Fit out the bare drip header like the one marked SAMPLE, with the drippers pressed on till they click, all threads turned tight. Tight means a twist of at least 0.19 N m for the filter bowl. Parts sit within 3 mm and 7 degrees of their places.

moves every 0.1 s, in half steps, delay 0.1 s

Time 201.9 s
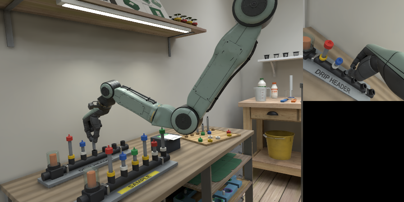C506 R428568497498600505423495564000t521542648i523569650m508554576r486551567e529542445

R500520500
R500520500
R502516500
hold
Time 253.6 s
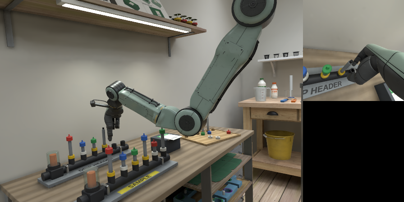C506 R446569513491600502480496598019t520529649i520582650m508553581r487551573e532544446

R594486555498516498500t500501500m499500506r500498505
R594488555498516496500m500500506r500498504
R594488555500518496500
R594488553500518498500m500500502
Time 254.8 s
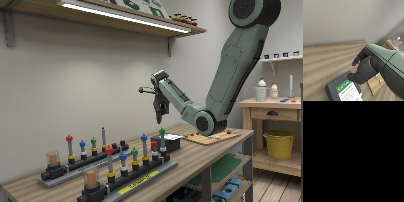C506 R509560550495600504520497598018t520530649i520582650m508552589r487548579e553549457

R592490553500518498500
R592496555500516496500
R594502555500516496500
R592508553500518498500
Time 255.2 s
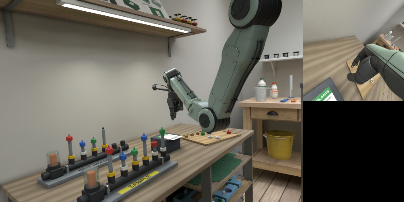C506 R530559563497600503532498595018t520530649i520582650m508552589r487548579e558547464

R590516553500518498500
R590524553500518496500
R590530553500518496500
R588532553502516498500
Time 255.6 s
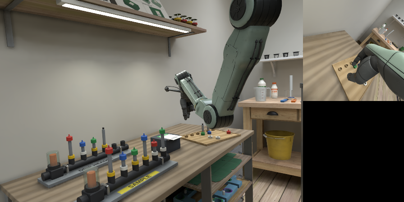C506 R551563575499600503545498589018t520530649i520582650m508552589r487548579e564545470

R589534551502516498500
R591534551502518498500
R588534553502518498500
R587540550500516496500
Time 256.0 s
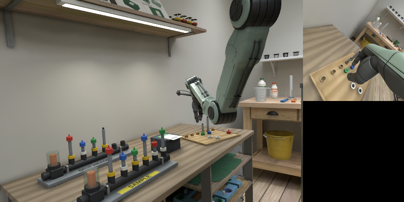C506 R571571586500600503556498583018t520530649i520582650m508552589r487548579e570543476

R579546548500514496500
R555552533502510498500
R528550517502506498500
R509532505
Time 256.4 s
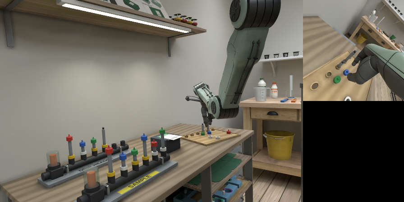C506 R586581595501600502564498577018t520530649i520582650m508552589r487548579e575539482

hold
R498500500502500500500
R498500500
R500504500
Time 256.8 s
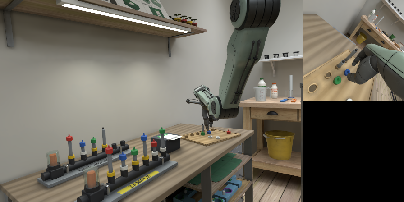C506 R587584596502600503564496577018t520530649i520582650m508552589r487548579e576539483

R498520500
R498536500
R498538500
R500530500
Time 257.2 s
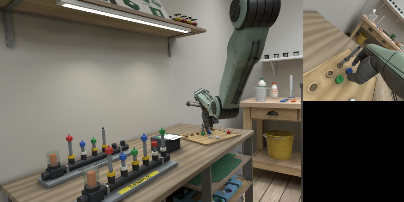C506 R587589595502600503564497577018t520530649i520582650m508552589r487548579e576539482

R500516500
R500504498
hold
hold
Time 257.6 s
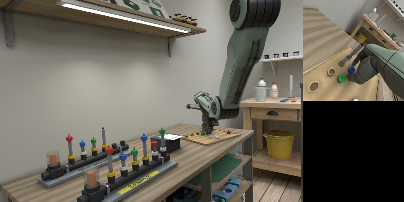C506 R587592595502600503564496577018t520530649i520582650m508552589r487548579e576539482

R500500500t500502500i500497500
R500502500t500505500i501494500
Ri501494500
Rt500504500i501494500
Rt500504500i500494500
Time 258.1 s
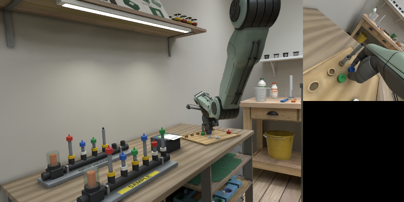C506 R587592595502600503564496577011t520534649i521577651m508552589r487548579e576539482

Rt500503499i500496499
Rt501507498i501492497m500500497r500501498
R500496500t501512496i502488495m500500496r500500496
R500472500t501513496
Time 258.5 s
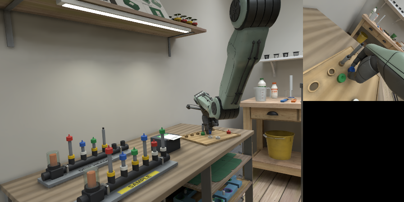C506 R587592595502600503564496577010t520535649i521574650m508552588r487549578e576539482

R498444500t501513497i502488497m500500496r500500497
R487420492500498500500m500500496r500500497
R474410485500494500500m500500496r500500497
R451422470498490500500m500500496r500501497
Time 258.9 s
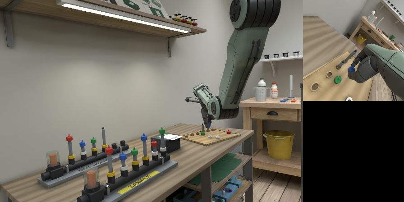C506 R585579594502600504563496577009t520536648i522574650m508553583r487549574e575539482

R428442457498488500500m500500496r500501497
R413462452498486500500
R407478449498484500500m500501497r500501497
R408486445498482500500
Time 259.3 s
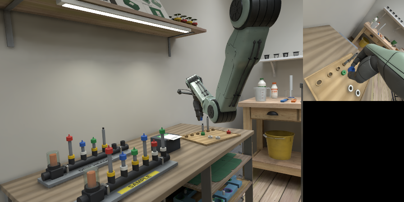C506 R569567585502600504555496583009t520536648i522574650m508553578r487550570e570542478

R408486445498482500500
R408486447500482500500m500501499r500502499
R406488447500482500500
R406488445498482502500
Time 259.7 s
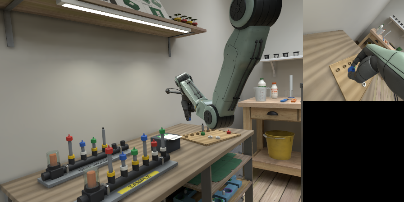C506 R549564573502600505543495590010t520536648i522574650m508554576r487552568e564546469

R406486445498482502500
R406486447498484500500
R408486447498484500500
R408486447498482502500
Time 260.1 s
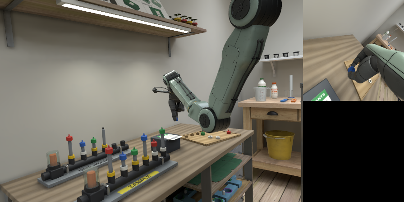C506 R528561561502600504532496595010t520536648i522574650m508554576r487552568e558547464

R408486447498482502500
R408486447500482500500
R408486447500484500500
R408486447498484502500
